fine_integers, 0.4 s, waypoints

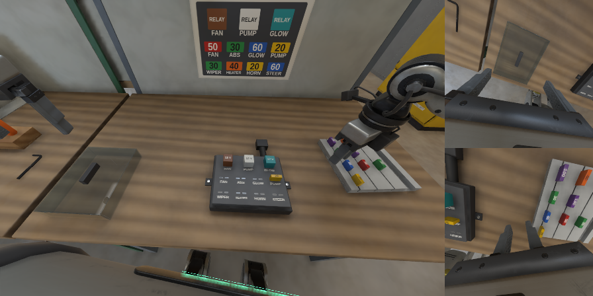R 403 -263 100, 0 0 -100, 55 -83 0, 29. L 270 411 224, 0 0 -100, 26 -97 0, 110. Base. Head 9 50. Camera 116 12 419, 64 10 -76, 16 -99 0
40346,-26286,10018,-30055,-9092,-38,2870,26965,41140,22364,-31140,-4105,-10,11000,0,0,0,1572,8659

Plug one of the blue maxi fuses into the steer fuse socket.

42496,-31659,9044,-31208,-3252,-29,2870,26978,41128,22347,-31137,-4104,-7,11000,-10,4,-2,1559,8651
